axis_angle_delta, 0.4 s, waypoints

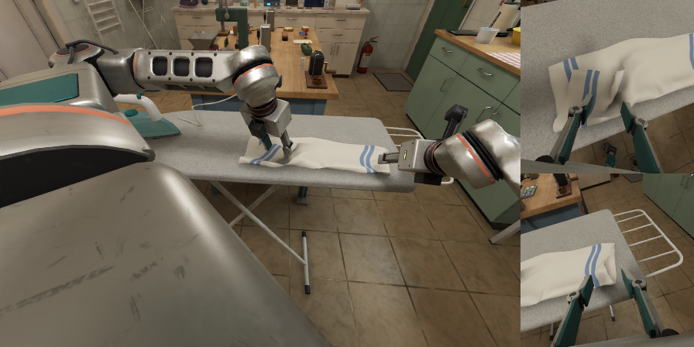R 678 173 951, 58 47 -67, 63 -78 0, 56. L 491 424 937, 41 11 -91, 26 -97 0, 56. Camera 123 63 1328, 46 55 -69, 77 -64 0

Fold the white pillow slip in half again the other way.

right position: 0.0 0.0 0.0
left position: 2.0 -0.2 2.9; rotation: 0.25 -0.97 0.01 1.9
